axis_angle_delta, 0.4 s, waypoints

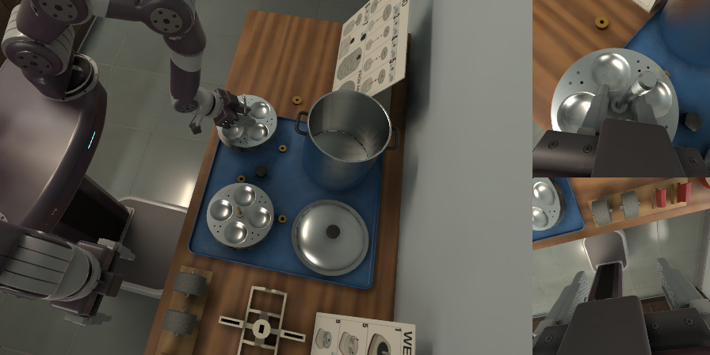R 333 -196 341, 0 0 -100, 0 -100 0, 94. L 415 337 94, 57 37 -73, 53 -85 -1, 34. Base. Camera 606 -194 971, -10 37 -92, 97 24 0

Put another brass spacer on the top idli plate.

right position: 0.0 0.0 0.0
left position: -2.1 -1.3 1.6; rotation: -0.69 0.29 -0.66 0.1
base: 0.0 0.0 0.0
